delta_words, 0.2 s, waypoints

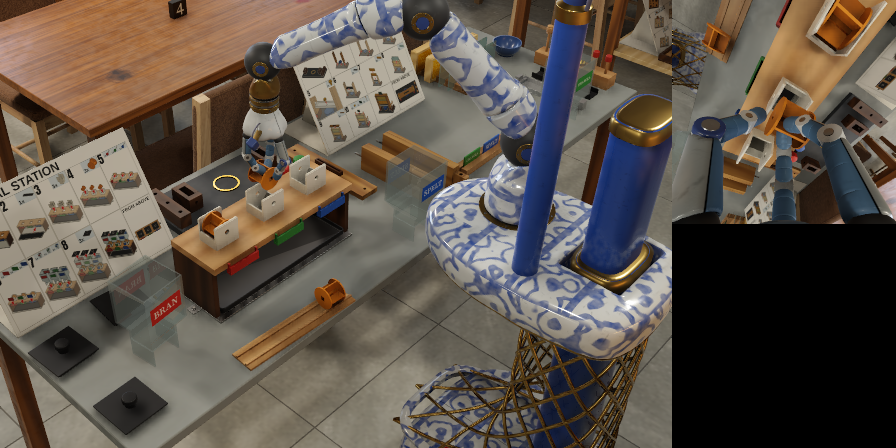R -135 1073 1554, -1 100 -1, -74 0 67, 15, tips 0 -31 147, 7 4 146, -6 4 145. Base. Camera 1342, 1 62 79, 100 -1 0

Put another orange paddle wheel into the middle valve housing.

R down 2 open 5t500500500i482499491m518499491
